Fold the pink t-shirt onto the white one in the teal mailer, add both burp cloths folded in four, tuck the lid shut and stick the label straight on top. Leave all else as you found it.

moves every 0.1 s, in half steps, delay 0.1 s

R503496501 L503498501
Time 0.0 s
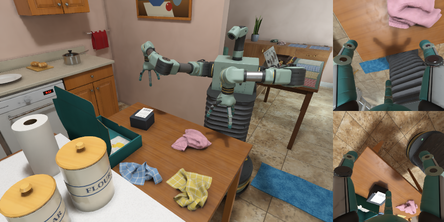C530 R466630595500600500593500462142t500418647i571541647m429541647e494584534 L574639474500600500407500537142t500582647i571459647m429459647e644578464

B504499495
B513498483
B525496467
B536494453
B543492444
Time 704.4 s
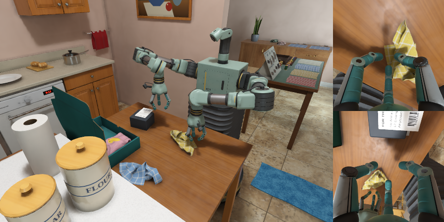C530 R487636504500600500578500562055t500464647i530518647m469518647e457576568 L535661461501600500419500441030t500523647i520488646m480489646e599591435

hold
hold
L503498501
hold
R505498497 L504500500
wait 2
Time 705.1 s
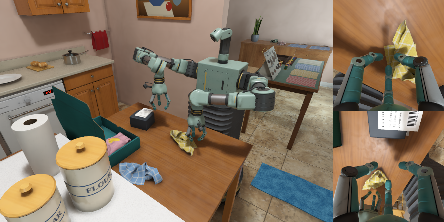C530 R487636504500600500578500562055t500464647i530518647m469518647e457576568 L535662461500600499420499440030t500523647i520488646m480489646e599591434

hold
hold
L502498499500494500500t500498500i499501500m501501500
L500500500500488500500t500496498i495503498m505502498
L499506498500480500500t500498500i499501500m501501500
L499512498500474500500t500496499i494503498m506503498
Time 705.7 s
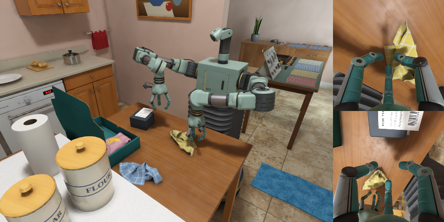C530 R487636504500600500578500562055t500464647i530518647m469518647e457576568 L535662460500600499421499438026t500522646i518489646m482490646e599592434

L499518498500468500500t500501501i501499501m499499501
L499520498500466500500
L500524500500468500500
L500528500500470500500
L501530502500476500500
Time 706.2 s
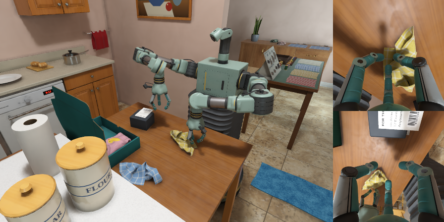C530 R487636504500600500578500562055t500464647i530518647m469518647e457576568 L534666460500600500436500423025t500521646i517490646m483490646e599595434

L503530501500484500500
L503526501500490500500
L503520501
L503514501501496502500
hold
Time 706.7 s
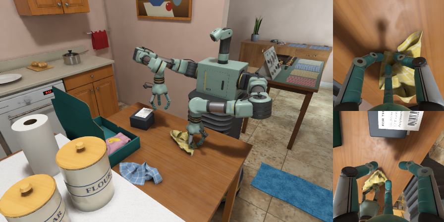C530 R487636504500600500578500562055t500464647i530518647m469518647e457576568 L534672460500600500445500416025t500521646i518489646m482489646e598600434

hold
hold
L504494503
L505488502
L510488502m499501501
L512492501m499500500
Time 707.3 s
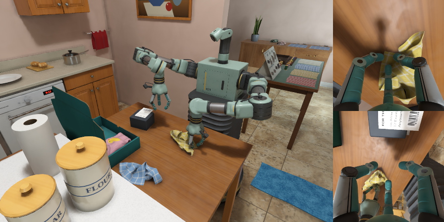C530 R487636504500600500578500562055t500464647i530518647m469518647e457576568 L534672460500600500446500416025t500521646i518489646m482489646e598601434

L510502502
L507508501
hold
L503504501
hold
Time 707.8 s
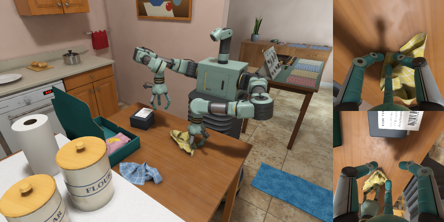C530 R487636504500600500578500562055t500464647i530518647m469518647e457576568 L535672460500600500446500416026t500521646i518489646m482489646e600601433

hold
Lt500496500i496503500m503502500
hold
Lt500496500i496503500m503502500
Lt500496500i496503500m503502500
Lt500496500i496502500m503502500
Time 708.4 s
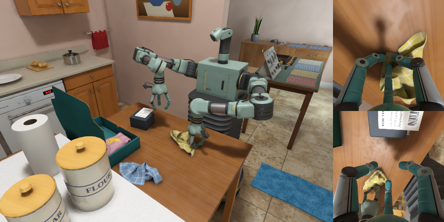C530 R487636504500600500578500562055t500464647i530518647m469518647e457576568 L535673460499600500446500416018t500517646i514492647m484491646e600601433

Lt500496500i495502500m504502500
Lt500496500i495502500
Lt500496500i495503500m504502500
Lt500496500i495503499m504502500
Lt500496500i495503499m504502500
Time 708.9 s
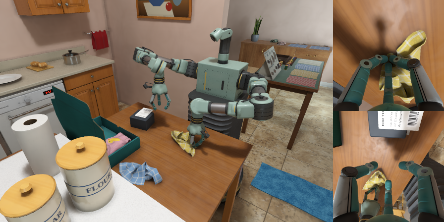C530 R487636504500600500578500562055t500464647i530518647m469518647e457576568 L535672460499600500446500416006t500511646i508495647m488493646e600601433

Lt500495500i495503499m504503500
Lt500495500i495503500m500501500
Lt500494499i494504499
Lt500497499i496502498m503502499
Lt500487492i483510487m518511489
Lt500476484i471517474m531518477
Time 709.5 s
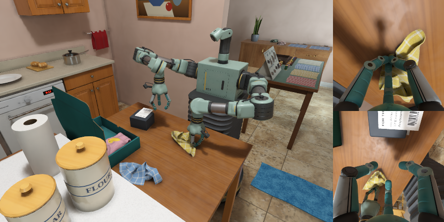C530 R487636504500600500578500562055t500464647i530518647m469518647e457576568 L536672460499600500446500416001t500507648i505497648m488493647e600601433

Lt500469477i465521463m537522466
Lt500470478i467522465m534521468
Lm533516470
Lt500472479m533514471
hold
hold
